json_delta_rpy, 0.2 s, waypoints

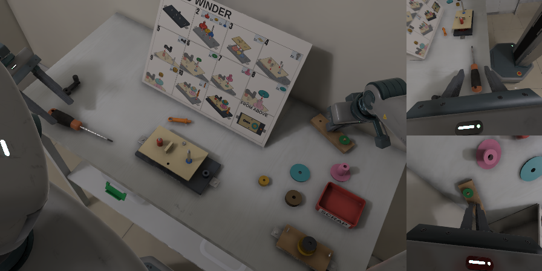R 746 -222 34, 26 22 -94, -65 76 0, 9. L 357 414 60, 10 -69 -72, -99 -15 0, 62. Base. Camera 79 -203 850, 46 27 -85, 55 -84 3

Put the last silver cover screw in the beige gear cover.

{"right": {"position": {"x": -0.2, "y": -0.1, "z": -0.7}, "grip": 0.00}, "left": {"position": {"x": 0.1, "y": -0.1, "z": 0.2}}}
